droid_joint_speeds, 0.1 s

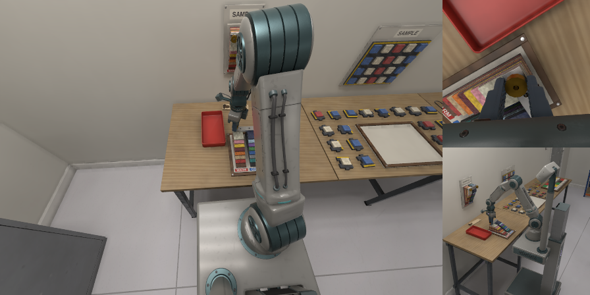R joints -14 26 -13 115 9 40 -68, 508 30 101, 0 0 -100, 90 -44 0, 25. Torso joints 495. Base. Head -5 56. Camera -6 144 695, 56 -5 -83, -9 -100 0

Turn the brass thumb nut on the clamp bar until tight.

[-0.44, 0.05, -0.54, 0.04, 0.38, -0.02, 1.79, 1.00, 0.006, 0.000, 0.000, 0.00, 0.00, 0.00]
